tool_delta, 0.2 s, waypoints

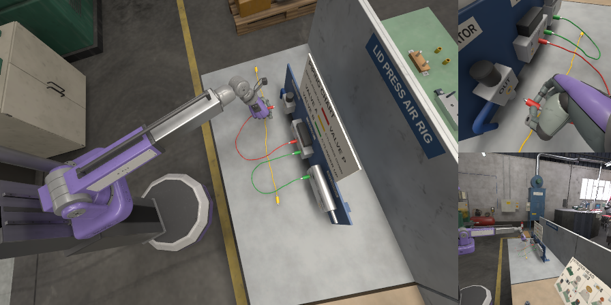R 43 904 499, 39 78 49, 27 42 -87, 0, tips 19 36 104, 19 58 104, 7 32 69, -8 29 63, -17 31 56. Base. Camera 980, -15 94 30, 99 16 0

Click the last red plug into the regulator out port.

R524509510497501507501t501513491i503489492m500500500r500500498l501500500 B500500500
